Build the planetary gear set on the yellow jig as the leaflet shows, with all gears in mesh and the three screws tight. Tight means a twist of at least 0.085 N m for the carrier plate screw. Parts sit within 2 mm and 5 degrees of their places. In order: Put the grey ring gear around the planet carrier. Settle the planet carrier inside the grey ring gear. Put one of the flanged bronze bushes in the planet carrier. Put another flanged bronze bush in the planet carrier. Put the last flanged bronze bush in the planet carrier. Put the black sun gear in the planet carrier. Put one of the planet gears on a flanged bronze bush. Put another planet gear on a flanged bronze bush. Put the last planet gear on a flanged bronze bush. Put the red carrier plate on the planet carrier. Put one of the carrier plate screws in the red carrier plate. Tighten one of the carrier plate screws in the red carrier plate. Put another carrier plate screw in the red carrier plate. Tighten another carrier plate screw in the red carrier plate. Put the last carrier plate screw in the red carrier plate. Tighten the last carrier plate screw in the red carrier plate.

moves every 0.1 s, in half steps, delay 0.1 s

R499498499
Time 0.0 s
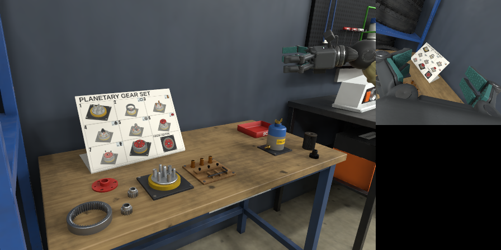C518 R575513467405511529527478594112e714589421

B504500494
B513500479
R500502500 B524499462
R501502501 B531499452
B532499452
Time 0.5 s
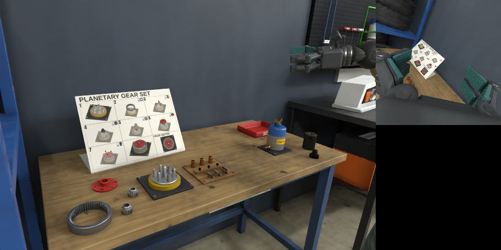C518 R586513473408511537534478591112e718589417

B525499460
B514500477
R500496494
R494498497
hold
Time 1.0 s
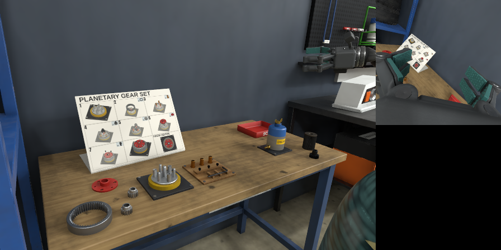C518 R598513480412510546543479588112e726589410

hold
hold
hold
hold
hold
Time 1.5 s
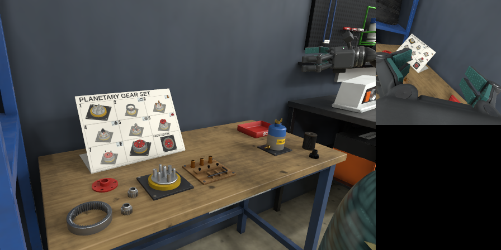C518 R598513479412511546543479588112e726589410

hold
R476500490514500497500
R452500480531502498460
R424502468550500496460
R404504456561496497460
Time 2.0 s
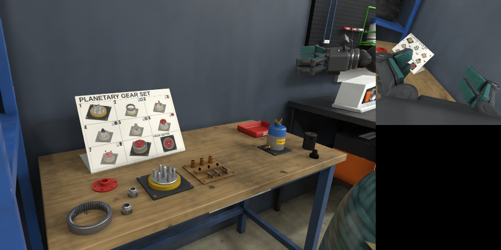C518 R591513477412504547543464583103e726588411

R392504449567492497460
R390506448568488498460
R395506449565484501470
R402506453558480502500
R417508461548482501500
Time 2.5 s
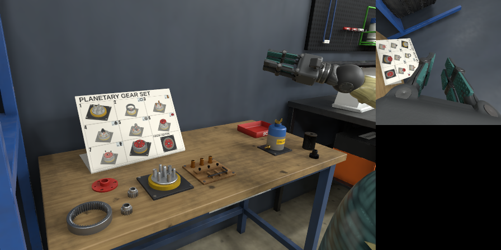C518 R562515464408480533535421550027e721579417

R434506469538486502500
R440504472535486502500
R434506469540484498500
R430508468541484496500
R428506467544482496500
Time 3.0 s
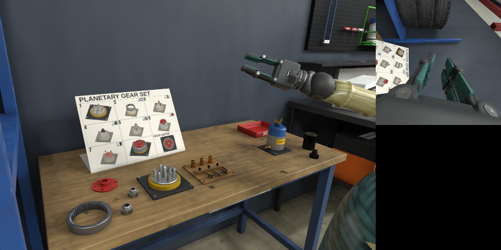C518 R543517455404473509529407521027e713568427

R428506467545480495500
R427508465545480495500e443446542
R427510462545480495500e437448542
R427510465547478494500e432440539
R428508467548476495500
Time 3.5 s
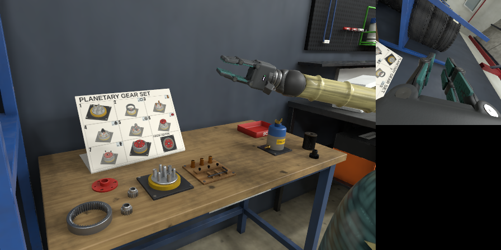C518 R522519445405481477524405481027e694551440

R425508464550474494500
R423510464551472492500
R418510462554470492500
R413514459557468489500
R410516456560464487500
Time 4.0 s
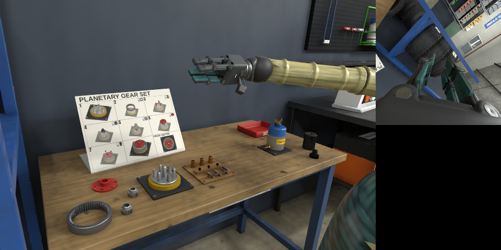C518 R502522436414503450528420447027e674534448

R406516455561462485500
R407516456561464485500
R409518458558464485500
R407518456558464482500e346430480
R400520455561462477500e332460485
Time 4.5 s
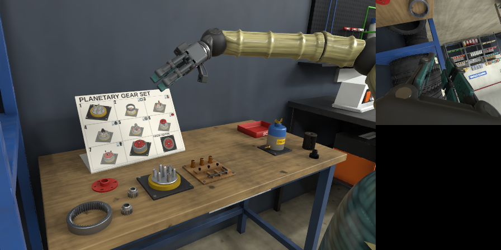C518 R477527425439548437544454423027e636509447

R399522456558464477500e328484487
R406522461553468479500e339484473
R414520464548472478500e352466446
R417518461546476478500e358454426
R414520461544478479500e362458413
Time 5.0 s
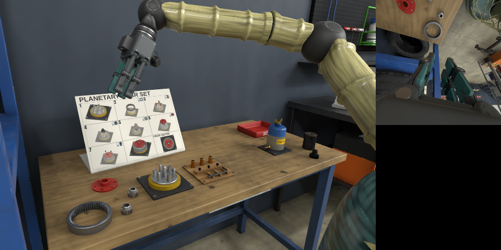C518 R452533414472586457562482424027e591500439

R414522464544480479500e367468406
R416524465541484479500
R417522464537488481500
R431520469530492485500
R449516477524494490500
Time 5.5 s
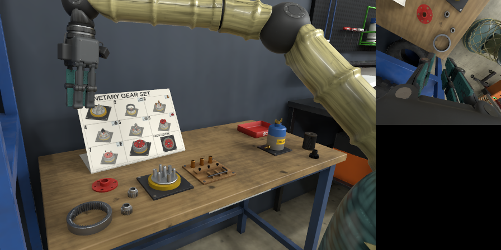C518 R427540403497600491573496432027e549493409

R468512487517498495500
R477508491509500497500
R487504496504500499500
hold
hold
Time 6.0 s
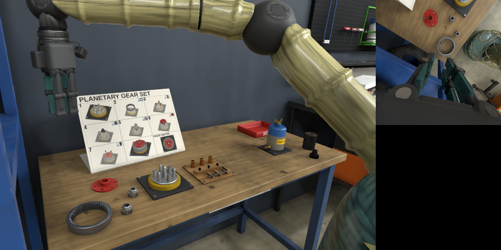C518 R421542401501600500574500433027e541494402

hold
hold
R506508506
R508520511
R508544511e510510527
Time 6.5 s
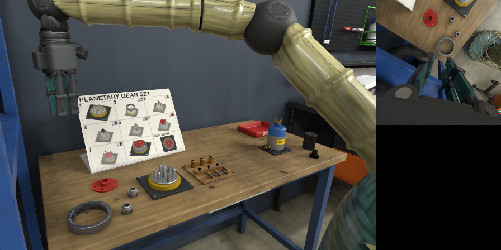C518 R422544402500600500574500433027e542494403

R504568507e507518530
R501582504500498500500e504520527
R500588500e500520523
R501588499e497520523
R501588501e497524523
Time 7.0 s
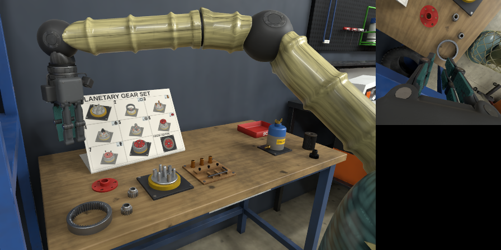C518 R423564403500600500574500433027e543498409

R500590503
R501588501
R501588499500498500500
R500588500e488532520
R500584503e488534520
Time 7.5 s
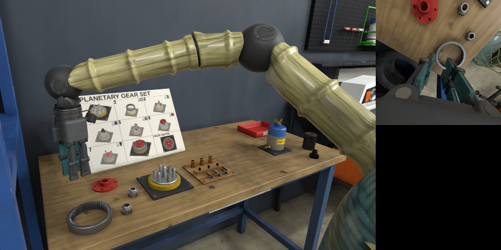C518 R423589403501600500575500434027e541505414

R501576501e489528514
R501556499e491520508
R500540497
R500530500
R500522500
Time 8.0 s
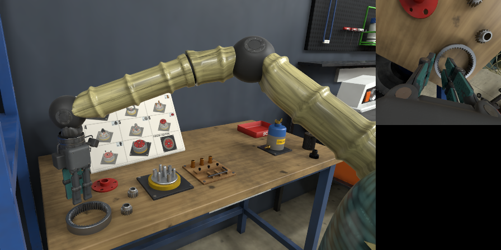C518 R423605404501600500575500434027e538512418

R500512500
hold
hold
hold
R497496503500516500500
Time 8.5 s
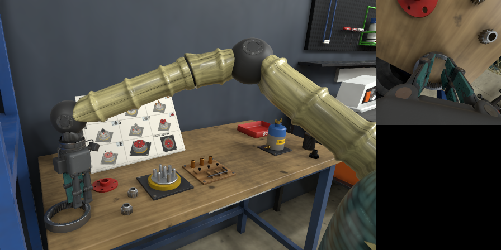C518 R423608404500600500575500434027e537513418

R494494508500536500500
R493494513500556500500e495488483
R491498517501570501500e492488480
R491500517501574501500
R491504514500572500500
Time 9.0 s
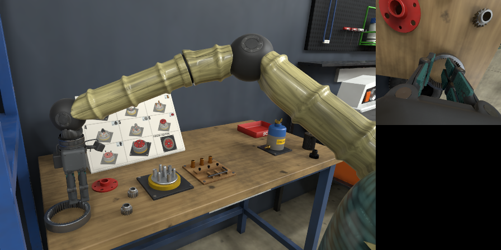C518 R421607408500600500530500405027e535510413

R494510508500568500500
R496514507501562501500
R499516504501546501500
R499520501500528500500e494506497
R499522501500512500500
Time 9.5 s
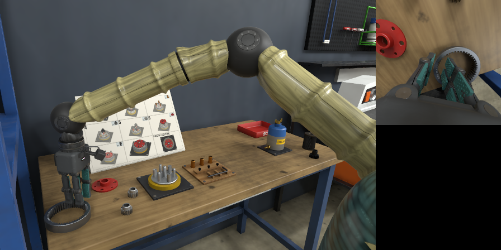C518 R420611409500600500481500402027e532508407

R501522501500504500500
R501516499
R500510497
R500506500
R500502500
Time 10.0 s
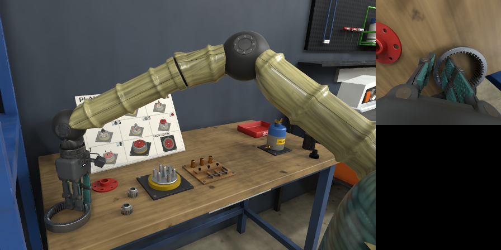C518 R420615409500600500479500402027e531510408

hold
hold
R500500500500500500473
hold
hold
hold
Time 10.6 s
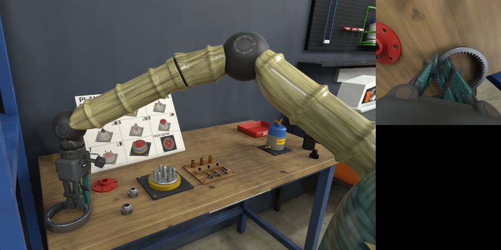C518 R420615409500600500479500402016e531510408

R500490500
R500474500500498500500
R506450503499494501500
R514432509499488501500
R528422523497484500500
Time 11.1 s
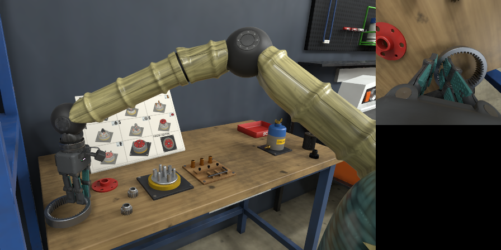C518 R421609410500600501483501402016e532507407

R542426537497480500500e555474536
R555440550497476500500
R566456559496474499500
R573470563496472499500
R574480565497470500500
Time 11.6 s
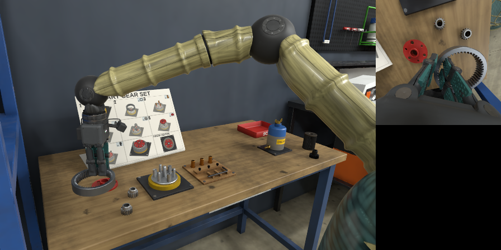C518 R436593424500600500508500400016e551499418

R574488567497470500500e574504559
R576494566496470499500e574512562
R576498566496470499500
R573498566496472499500
R571500562496474499500
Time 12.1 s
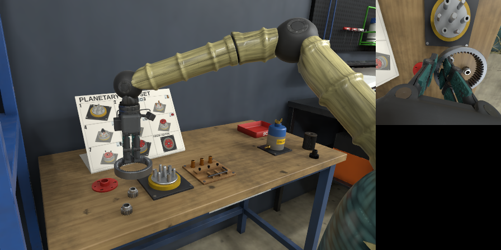C518 R455592441500600499534499406016e568499430

R567504560497478500500e565518543
R559506552499482499500
R548508540499488499500
R532508527499492499500
R521508519
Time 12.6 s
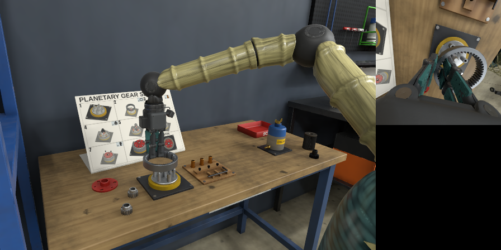C518 R471594455500600498550498413016e584502439

R513508510497498497500
R506504503
R503500500
hold
R501496499497498500500
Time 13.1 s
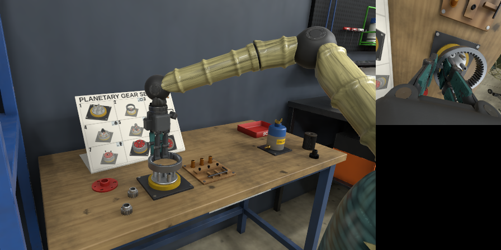C518 R473597457501600498551497414016e587504441

hold
hold
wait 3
R499494499
hold
R500494497
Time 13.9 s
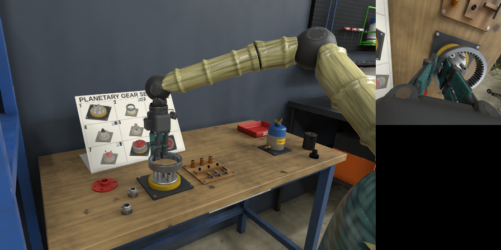C518 R473597457501600497552497415016e587504441

hold
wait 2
R499500499497500497500
R497504500
R497508500
R499506499
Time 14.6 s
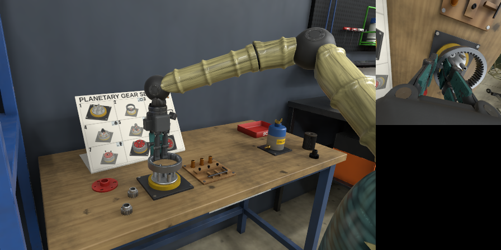C518 R473598457502600497552496415016e586505441

R501506499
R500506500e500508506
R500506500e498510507
R499506499e499506504
R500506497e497506503
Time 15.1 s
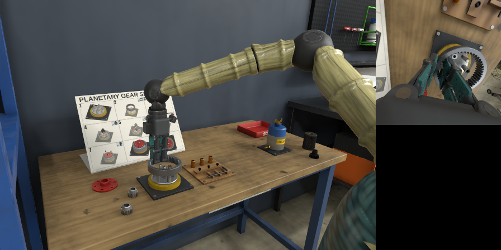C518 R473600457502600497552496415016e585506442

R500508497e497506503
R501508499e497504503
R500506500e497504503
R501508499e497506503
R501512499e497506503
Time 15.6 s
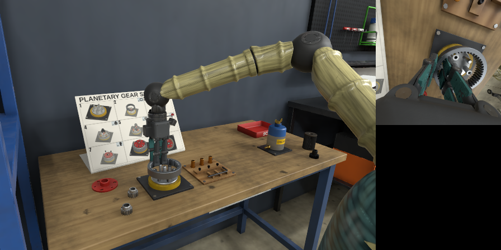C518 R472603457502600497552496415016e585507443

R500516500e497508503
R500518500e496508504
R500522500e497510506
R500524500
R501524501
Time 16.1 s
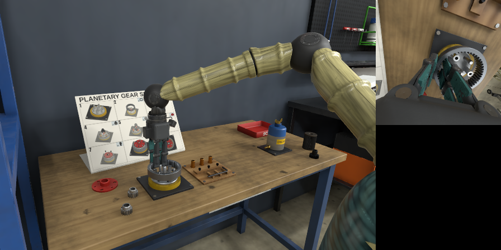C518 R472604457502600496552496415016e584508443

R503524500
R501516499
R501518499
R501522499
R501522499
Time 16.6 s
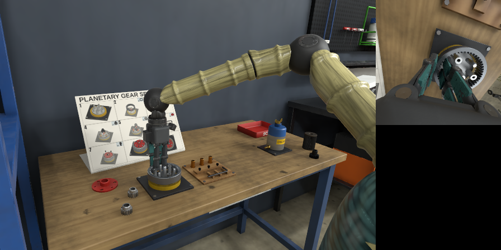C518 R472608457502600496552496415016e584509444

R500520500
hold
hold
R499498501
hold
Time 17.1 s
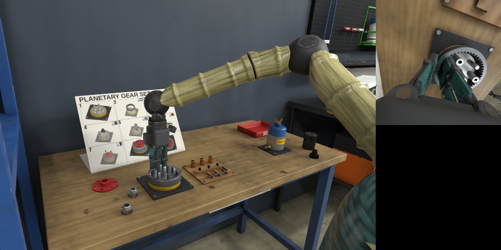C518 R472610457502600497552496415016e583510444

hold
hold
R500496500
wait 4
R499500499500500500510
R499500499500500500508
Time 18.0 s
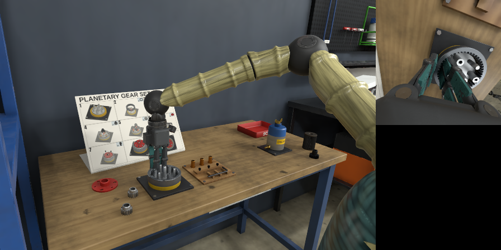C518 R472610457502600497552496415016e583509444

R500500497
hold
R500500500
R500502503
R500494503
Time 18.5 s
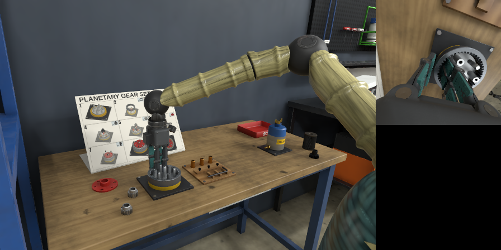C518 R472609457502600497552496415025e583509444

R500478503
R500460503
R500444500
R504434501501504501500
R511424509503514503500e527470488
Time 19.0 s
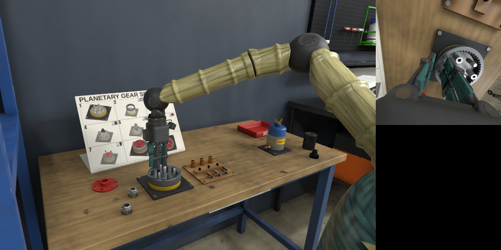C518 R472605458501600497551497414025e585507442

R528424520507530507500e545462486
R552438539511552514500e570450482
R562484546511570523500
R560500550511580528500
R562496546508584531500e570448463
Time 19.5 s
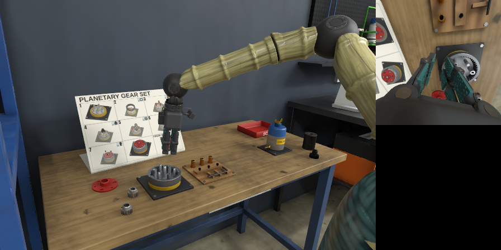C518 R483595467489599509508509401024e598496438

R560498545505582534500e561450460
R556510543502574534500e544454460
R548518537501560530500e529464464
R536520526500544523500e512474472
R522520517500528514500e497482480
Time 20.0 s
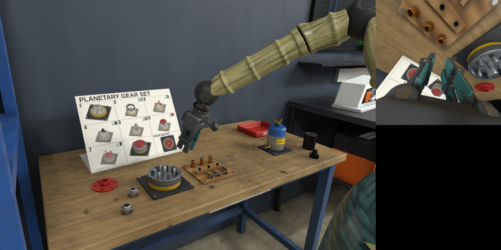C518 R498597478471592526441504419024e612484428

R511518509500514508500e490490490
R503514503501508504500e490494493
R500508500e492496497
Re496498499
hold
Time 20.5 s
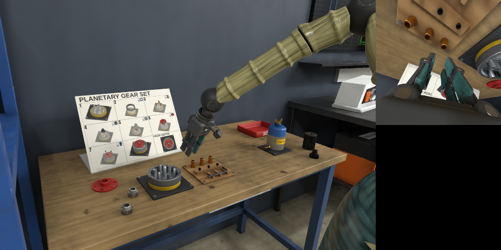C518 R500601480468590529433500426024e611481425

hold
hold
R504506493
R510516487
R509524489
R504526493
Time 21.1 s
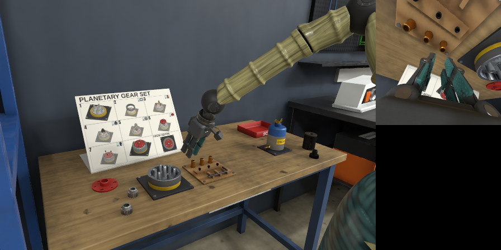C518 R501603478468590529433500426024e610480424

R503524497
R500514500
R500506500
hold
hold
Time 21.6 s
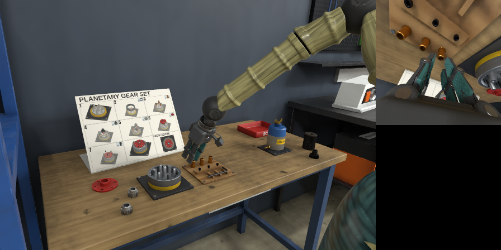C518 R502608478468590529433500426024e607481424

hold
R500500500500500500476
hold
hold
R499498499
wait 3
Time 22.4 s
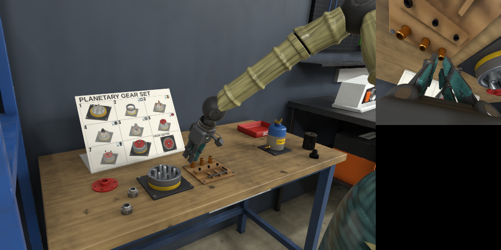C518 R502608478468590529433500426014e607481424

hold
R500490500
R500472500
R497452494
R490434484500496500500e540494495
R476430467499492499500e531494495
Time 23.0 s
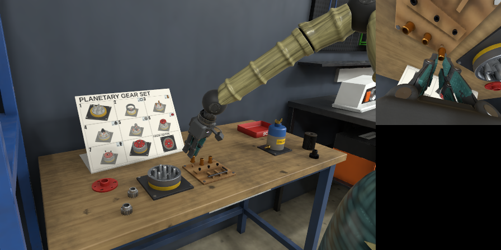C518 R501598476468590529434500425014e613479423

R457438444497488500500e504488484
R436456423500486500500e479484479
R426476407500484500500e461486480
R426492407500484500500e449488480
R430504411499486501500e446492482
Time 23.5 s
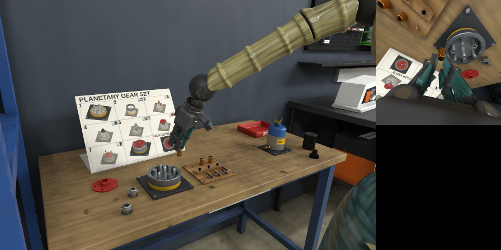C518 R487588458465590525443500418014e609476418

R439510423499488501500e449496485
R453514440500492500500e456498487
R469516460500494500500e466500491
R483516477499496501500e479502495
R490514487
